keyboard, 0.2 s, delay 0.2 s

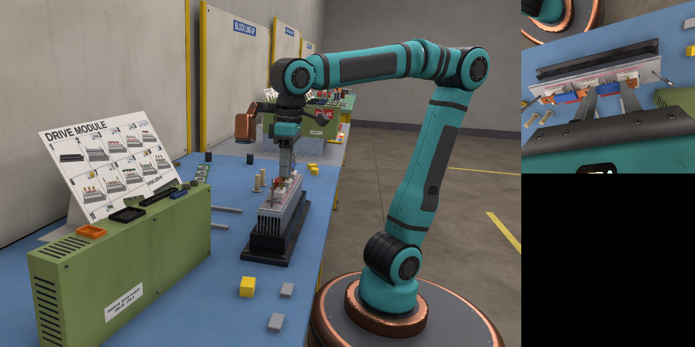R 73 255 905, 0 100 0, -26 0 -97, 41. Camera 433, 1 28 96, 100 -4 0

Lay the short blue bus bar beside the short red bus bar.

> d1 f5 w1 x10
